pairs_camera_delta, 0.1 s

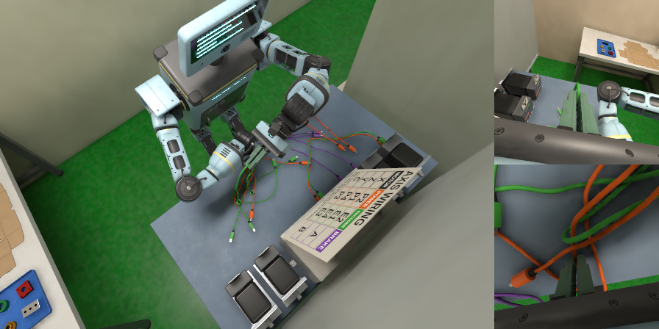R 4 -15 1314, 6 43 90, -76 60 -24, 4. L 11 -1 815, -63 74 25, -64 -67 37, 4. Base. Camera 1198, -7 -43 -90

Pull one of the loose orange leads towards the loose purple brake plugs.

R: position x=+0 y=+0 z=+0 rotation rx=+0.0 ry=+0.0 rz=+0.0 grip=-4 | L: position x=+0 y=+0 z=+0 rotation rx=-0.1 ry=-0.1 rz=+0.0 grip=-4 | base forward=+0 left=+0 turn_left=+0.0
